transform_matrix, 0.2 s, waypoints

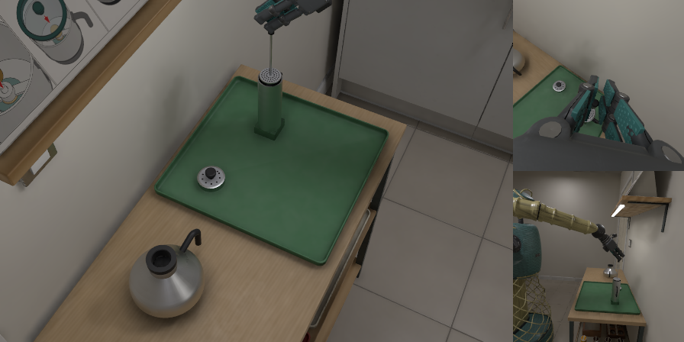R 966 -177 365, 63 36 -69, 50 -87 0, 13. Camera 382 655 1223, 35 -47 -81, -81 -59 -1
matrix: 0.601 0.498 0.625 0.966 0.341 -0.867 0.363 -0.177 0.723 -0.004 -0.691 0.365; gripper: 0.013

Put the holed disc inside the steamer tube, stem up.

matrix: 0.601 0.498 0.625 0.966 0.342 -0.867 0.362 -0.177 0.723 -0.004 -0.691 0.356; gripper: 0.000
